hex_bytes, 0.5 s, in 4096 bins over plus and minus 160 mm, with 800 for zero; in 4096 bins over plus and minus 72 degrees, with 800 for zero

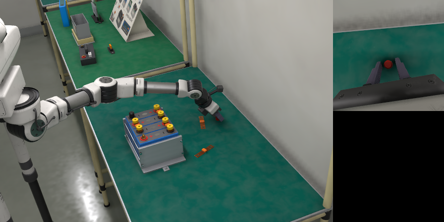R 133 1141 1590, 44 85 28, 52 1 -85, 38. Base. Camera 1160, -5 57 82, 100 8 0

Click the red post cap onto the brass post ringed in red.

8287F77CF800800800FFF800800800
